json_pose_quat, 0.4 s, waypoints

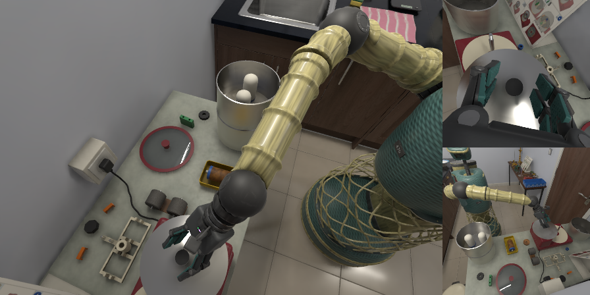R 877 408 241, 52 41 -75, 62 -79 0, 64. Camera 784 465 805, 4 -53 -85, -100 -9 0
{"arm": {"position": [0.877, 0.408, 0.241], "rotation": [0.116, -0.884, -0.304, -0.337], "gripper": 0.064}}

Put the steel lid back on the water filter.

{"arm": {"position": [0.890, 0.418, 0.218], "rotation": [0.113, -0.882, -0.307, -0.340], "gripper": 0.024}}
